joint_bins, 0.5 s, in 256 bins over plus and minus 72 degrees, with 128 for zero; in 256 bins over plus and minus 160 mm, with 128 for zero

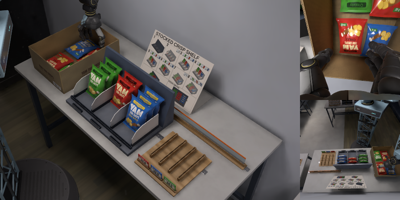R joints -55 72 -5 82 8 27 -83, 514 565 124, 0 -2 -100, -63 77 -2, 104, tips 0 -64 176, 30 63 178, 0 63 178, -30 63 178. Torso joints 871. Base. Camera 553 -1256 1472, 11 69 -72, 99 -16 0

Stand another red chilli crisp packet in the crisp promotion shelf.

127 149 124 102 128 136 128 173 128 128 128 128 128 128 128 128 128 128 128 128 131 128 128 128
